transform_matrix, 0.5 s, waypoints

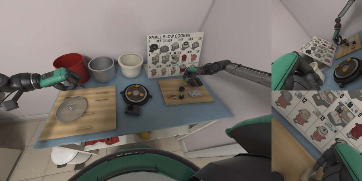R 501 -450 49, 0 0 -100, 99 16 0, 8, tips 15 30 124, 16 63 125, 6 44 74, -10 40 66, -21 39 59. L 418 191 189, 18 -54 -82, -26 78 -57, 0, tips 21 -44 80, 18 -48 124, 6 -43 74, -10 -40 66, -22 -39 60. Base. Head -9 48. Camera 102 -12 513, 61 -10 -79, -16 -99 1
right matrix: -0.163 0.987 0.002 0.501 0.987 0.163 0.005 -0.450 0.004 0.003 -1.000 0.049; gripper: 0.008; thumb: 0.015 0.030 0.124; index: 0.016 0.063 0.125; middle: 0.006 0.044 0.074; ring: -0.010 0.040 0.066; little: -0.021 0.039 0.059
left matrix: -0.947 -0.265 0.185 0.418 -0.323 0.779 -0.537 0.191 -0.002 -0.568 -0.823 0.189; gripper: 0.000; thumb: 0.021 -0.044 0.080; index: 0.018 -0.048 0.124; middle: 0.006 -0.043 0.074; ring: -0.010 -0.040 0.066; little: -0.022 -0.039 0.060
base: 0.000 0.000 0.000
head: -0.158 0.846

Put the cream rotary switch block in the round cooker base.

right gripper: 0.000; thumb: 0.015 0.037 0.124; index: 0.017 0.056 0.125
left index: 0.017 -0.047 0.124; middle: 0.007 -0.043 0.074
